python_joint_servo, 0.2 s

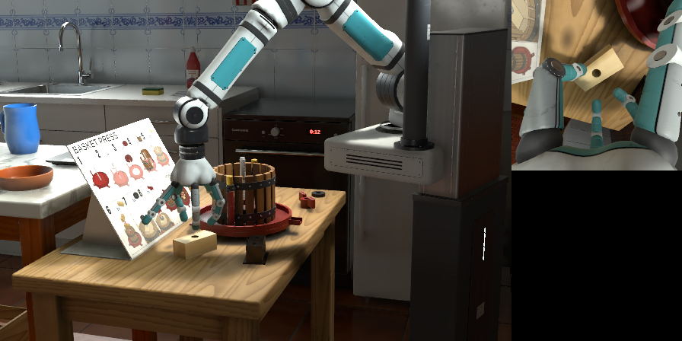R joints -57 39 99 0 41 -116, 359 466 85, 0 0 -100, -99 12 0, 60, tips 0 -38 147, 112 -36 130, 22 31 146, -23 31 147, -113 -37 129. Torso joints 678. Base. Camera -782 1650 578, 61 -76 -23, -78 -62 -2
arm.servo_j([-1.000, 0.683, 1.731, -0.001, 0.724, -2.025])
arm.gripper.move(0.060)
arm.move_thumb(0.000, -0.038, 0.147)
arm.move_index(0.112, -0.036, 0.130)
arm.move_middle(0.022, 0.031, 0.146)
arm.move_ring(-0.023, 0.031, 0.147)
arm.move_little(-0.113, -0.037, 0.129)
torso.move(0.678)
base.move(0.000, 0.000, 0.000)

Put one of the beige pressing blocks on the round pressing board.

arm.servo_j([-0.999, 0.698, 1.728, -0.001, 0.714, -2.036])
arm.move_index(0.114, -0.037, 0.128)
arm.move_middle(0.022, 0.030, 0.147)
